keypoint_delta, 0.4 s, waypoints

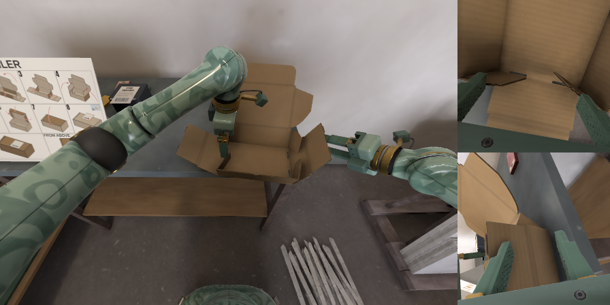R 284 377 328, -52 46 72, 59 81 -8, 51. L -4 378 356, 2 100 4, -15 5 -99, 109. Base. Head 0 52. Camera 465, 0 78 62, 100 0 0

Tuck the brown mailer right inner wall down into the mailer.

R469491509501507502526516499 L499509502499498491500502500 B500500500 E496502
